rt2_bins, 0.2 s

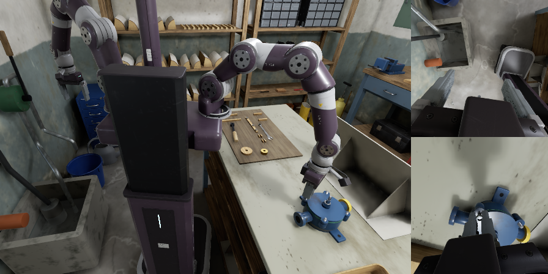R -126 -553 97, -1 0 -100, 77 -63 0, 12. L 237 498 263, 0 0 -100, 0 -100 0, 94. Base. Camera -704 -206 716, 82 6 -56, 8 -100 2

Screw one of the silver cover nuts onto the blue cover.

0 128 129 125 128 128 128 255 128 128 128 128 128 128 0 128 128 128
